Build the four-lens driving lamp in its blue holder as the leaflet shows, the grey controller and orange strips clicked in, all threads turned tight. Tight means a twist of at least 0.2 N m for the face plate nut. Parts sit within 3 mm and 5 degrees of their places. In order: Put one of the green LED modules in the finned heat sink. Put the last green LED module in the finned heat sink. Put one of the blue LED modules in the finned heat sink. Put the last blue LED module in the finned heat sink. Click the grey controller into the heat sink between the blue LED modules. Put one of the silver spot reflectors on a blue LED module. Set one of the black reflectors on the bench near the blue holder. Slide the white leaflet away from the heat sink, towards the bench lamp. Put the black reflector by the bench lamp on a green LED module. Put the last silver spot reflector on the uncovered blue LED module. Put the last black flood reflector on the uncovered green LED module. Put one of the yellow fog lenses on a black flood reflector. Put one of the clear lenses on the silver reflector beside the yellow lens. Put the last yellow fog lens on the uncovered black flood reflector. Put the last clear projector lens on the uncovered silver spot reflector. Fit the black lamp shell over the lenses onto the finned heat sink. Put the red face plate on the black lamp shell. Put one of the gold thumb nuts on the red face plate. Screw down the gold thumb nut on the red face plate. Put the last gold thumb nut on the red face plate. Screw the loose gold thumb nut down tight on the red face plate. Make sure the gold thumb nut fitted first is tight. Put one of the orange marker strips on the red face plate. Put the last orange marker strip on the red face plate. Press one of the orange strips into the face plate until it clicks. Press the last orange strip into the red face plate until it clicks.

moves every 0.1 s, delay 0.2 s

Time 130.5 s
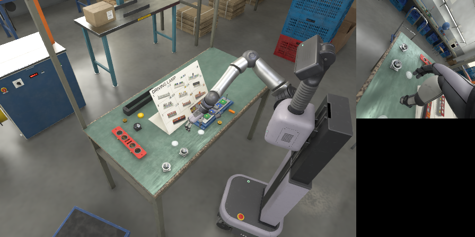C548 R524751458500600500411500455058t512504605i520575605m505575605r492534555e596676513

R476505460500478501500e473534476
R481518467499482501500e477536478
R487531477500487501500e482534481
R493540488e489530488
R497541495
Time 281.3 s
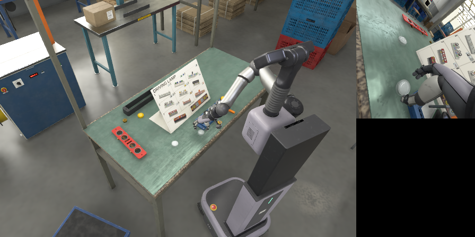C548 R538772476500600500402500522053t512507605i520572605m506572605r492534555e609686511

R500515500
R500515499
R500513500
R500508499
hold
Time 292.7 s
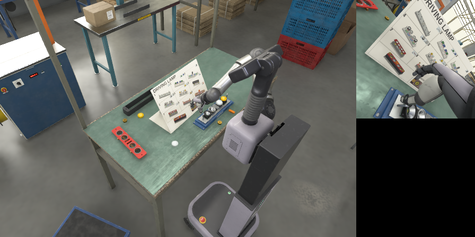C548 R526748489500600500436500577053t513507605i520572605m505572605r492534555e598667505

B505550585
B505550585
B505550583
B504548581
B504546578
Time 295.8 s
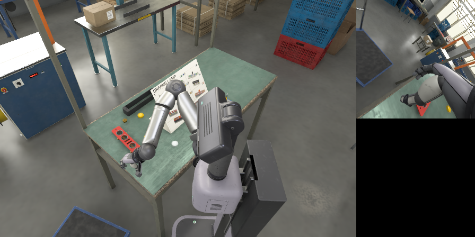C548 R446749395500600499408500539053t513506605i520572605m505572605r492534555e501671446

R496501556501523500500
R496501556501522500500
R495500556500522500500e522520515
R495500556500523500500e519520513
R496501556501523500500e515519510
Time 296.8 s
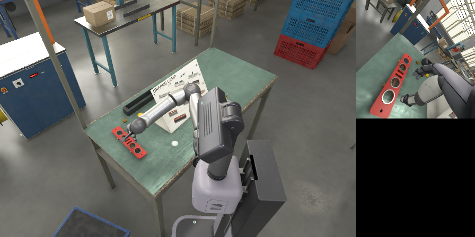C548 R442750445500600499453501588053t513506605i520572605m505572605r492534555e518687459

R497500537501515500500
R498500525501510501500
R499499512501506501500
R500499504
hold
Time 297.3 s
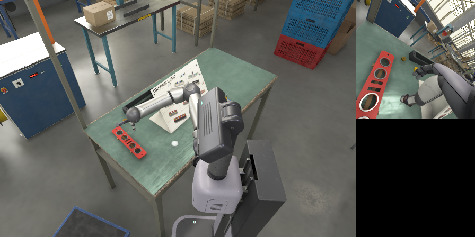C548 R441750464500600500478500597053t513506605i520572605m505572605r492534555e518687459

hold
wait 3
R500500505500502500500
R501502513500505500500
R501504528500510500500
R501506542500515500500
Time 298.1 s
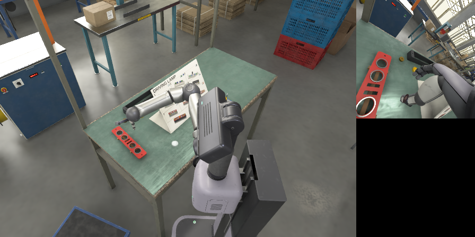C548 R441750466500600500481500598053t513506605i520572605m505572605r492534555e517687459

R501508553500519500500e489503498
R502509559500521500500
R502510562500522500500
R502510562501522500500
R502516558501521500500
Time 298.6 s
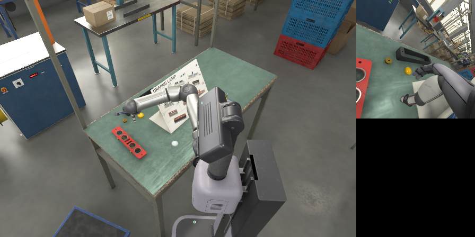C548 R441753484500600499503501600053t513506605i520572605m505572605r492534555e514688458

R501523551501519500500
R501532537501513500500
R500537522501508501500
R501533510
R501525503
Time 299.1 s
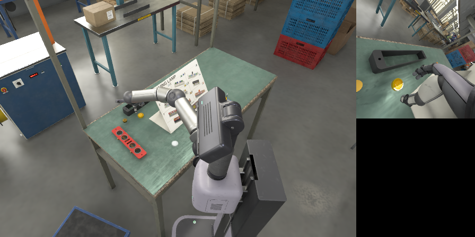C548 R442762508501600499532500595053t513506605i520572605m505572605r492534555e499692453

R501514500
hold
hold
hold
hold
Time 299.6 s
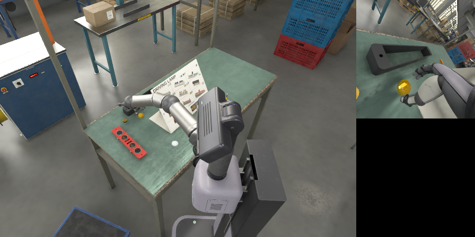C548 R442772511500600500535500594053t513506605i520572605m505572605r492534555e494699451

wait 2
R501503499
R502507499
R502512499
R502514500
R501514499
R500512499
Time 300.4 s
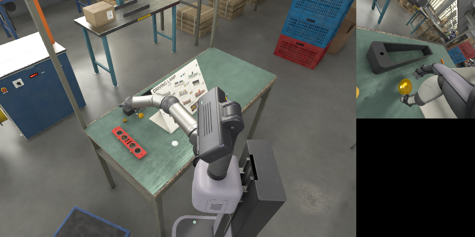C548 R442775511500600500535500594053t513506605i520572605m505572605r492534555e493700451

R500507499
hold
R501500499
Rt500504500i500496500m500496500
Rt500505500i500495500m500495500
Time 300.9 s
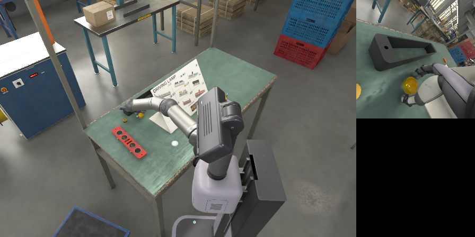C548 R442780511500600500535500594053t513506605i520572605m505572605r492534555e492703450

Rm500495500
Rt500504500i500495500m500495500
Rt500504500i500495500m500495500
Rt500504500i500495500m500495500
Rt500504500i500495500m500495500
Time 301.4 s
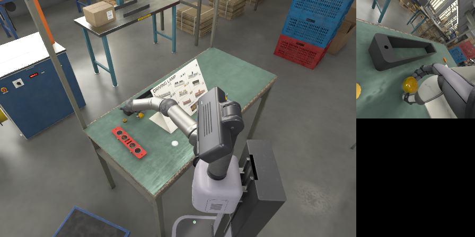C548 R442780511500600500535500594041t513512605i520566605m505565605r492534555e492703450

Rt500504500i500495500m500495500
Rt500501500i500499500m500499500
Rt500511498i500496499m500496498r500500499
Rt501522495i499491498m500491497r500500498
Rt502528492i499487497m500487496
Rr500500498
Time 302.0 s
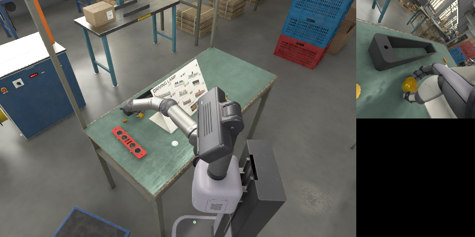C548 R442780511500600500535500594034t513515605i520561605m505562605r492534555e492703450

Rt503527492i498485496m499485495r500500498
Rr500500498
Rr500500498
hold
Rr500500498
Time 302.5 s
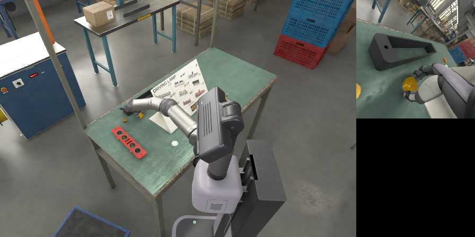C548 R442780511500600500535500594032t513516604i520560605m505561605r492534551e492703450

R501498499
R501494499r500500498
R501488499
R500477499e508489505
R500466497r500501499e512484508
R499456491500498500500
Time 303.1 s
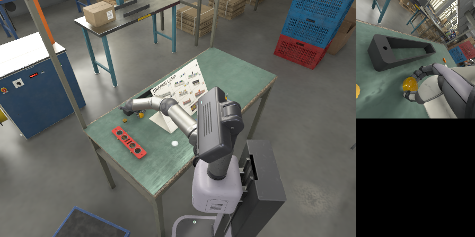C548 R442778511500600500535500594032t513516605i520560605m504561605r492534549e492702450

R498453482500496499500
R495458469500492499500
R492466458500489500500t502528491r499501499
R490475451500487500500
R490479448500486500500
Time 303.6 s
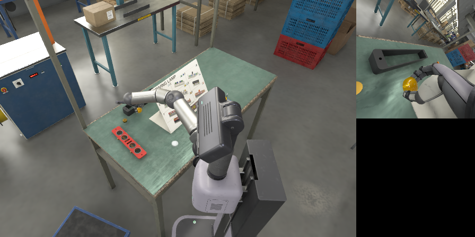C548 R441762506500600500530500595032t513516605i520560605m504561605r492535548e500692453

R492483446500485500500e515489504
R494484445500484500500e515492504
R497485445500483500500e515494504
R501486445499483500500e514496504
R505487444499482499500
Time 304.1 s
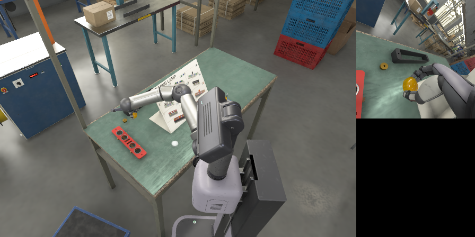C548 R437753484500600501509499600032t513516604i520560605m504561605r491536547e507685455

R508488444499482499500
R511489445500481500500
R513490446500481500500
R514491447499481500500t501527492e512502504
R515492447499481499500e509502503
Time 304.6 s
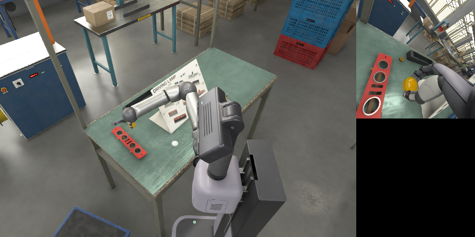C548 R439747460500600500483500598032t513516604i520560605m504561605r491536547e513683457

R515492447499481500500
R516492448500481500500
R515492452500482500500
R513493457500484499500
R509495468499489499500
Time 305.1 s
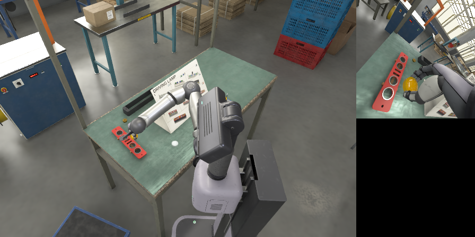C548 R445744438500600500455500589032t512516604i520560605m504561605r491536547e517682458

R506497478499493499500
R503498488499496500500
R501499495500498500500
R500499498
hold
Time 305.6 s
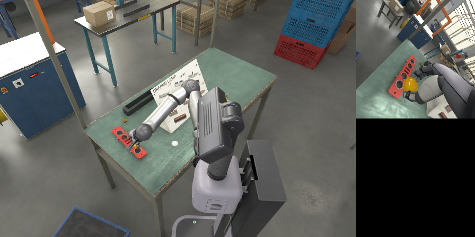C548 R449742425500600500441500581032t512516604i520560605m504561605r491536547e516679456

hold
hold
B497496494
B492490483
R502499501 B486483470
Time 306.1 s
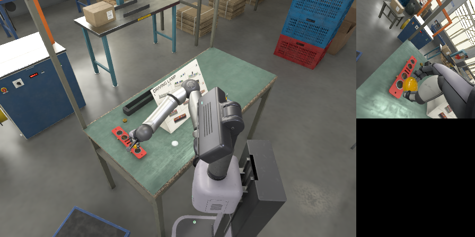C548 R449742424500600500441500581032t512516604i520560605m504561605r491536547e516679456

B481476459
B476470448
B471465439
B467461431
B464458425
